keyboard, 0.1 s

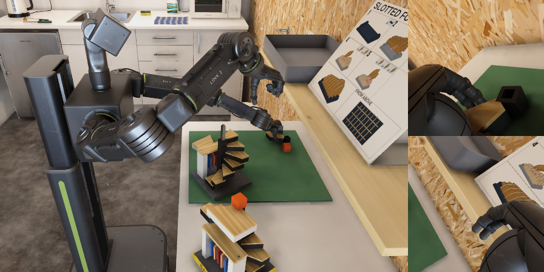R 177 381 822, 12 99 7, 87 -14 48, 60, tips 12 3 104, 19 76 105, 5 75 105, -8 33 55, -18 33 50. L 352 783 1262, 32 94 10, -44 24 -86, 30, tips 13 -14 105, 21 -55 106, 5 -59 106, -8 -34 55, -18 -33 50. Base. Camera 1561, 1 53 85, 100 -1 0

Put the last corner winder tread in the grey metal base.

L> x17 thumb 0 -7 -3 index 0 3 -1 middle 0 3 -2 ring 0 0 -1 little 1 0 -1
